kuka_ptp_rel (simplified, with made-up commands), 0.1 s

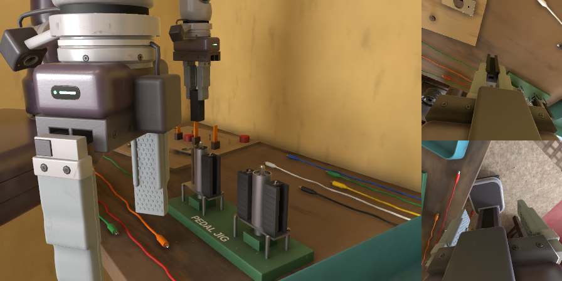R joints -16 -9 36 112 0 40 16, 331 -113 170, 0 0 -100, 0 -100 0, 94. L joints 62 4 13 121 -1 41 11, 200 456 193, 0 1 -100, 95 -31 -1, 23. Torso joints 713. Base. Camera 470 -338 304, -28 93 -25, 96 29 -1

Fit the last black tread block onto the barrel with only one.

L: PTP_REL {A1 -4.44, A2 -2.36, A3 -0.10, A4 2.00, A5 -0.29, A6 0.47, A7 13.39}
L: GRIP(0.4)
